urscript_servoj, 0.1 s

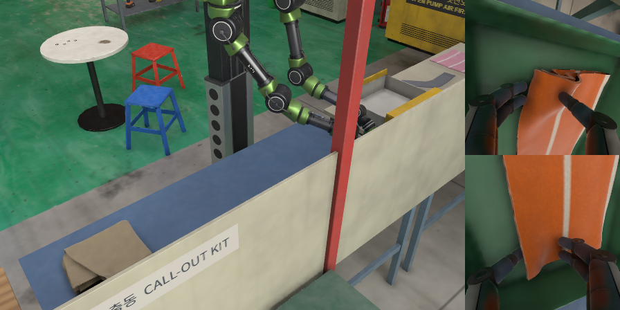R joints -24 30 43 13 -93 34, 572 -3 36, 28 -6 -96, 94 -19 29, 49, tips 0 -34 145, 12 32 146, -12 32 147. L joints 3 6 71 24 -23 153, 617 217 36, 28 -6 -96, 95 -12 29, 49, tips 0 33 146, 12 -32 147, -12 -32 146. Torso joints 768. Base. Camera 1268 -1513 1367, -54 59 -60, 76 65 -4
servoj([-0.4140, 0.5250, 0.7591, 0.2303, -1.6164, 0.5873]) # right
rq_move(157) # right
set_thumb([0.000, -0.034, 0.145]) # right
set_index([0.012, 0.032, 0.146]) # right
set_middle([-0.012, 0.032, 0.147]) # right
servoj([0.0440, 0.1090, 1.2450, 0.4245, -0.4006, 2.6699]) # left
rq_move(156) # left
set_thumb([0.000, 0.033, 0.146]) # left
set_index([0.012, -0.032, 0.147]) # left
set_middle([-0.012, -0.032, 0.146]) # left
set_torso([0.768])
set_base([0.000, 0.000, 0.0000])

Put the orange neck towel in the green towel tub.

servoj([-0.4148, 0.5298, 0.7537, 0.2302, -1.6250, 0.5903]) # right
set_thumb([0.000, -0.033, 0.145]) # right
set_index([0.012, 0.033, 0.146]) # right
set_middle([-0.012, 0.032, 0.146]) # right
servoj([0.0438, 0.1095, 1.2445, 0.4234, -0.4006, 2.6711]) # left
set_thumb([0.000, 0.034, 0.145]) # left
set_base([0.000, 0.000, 0.0001])
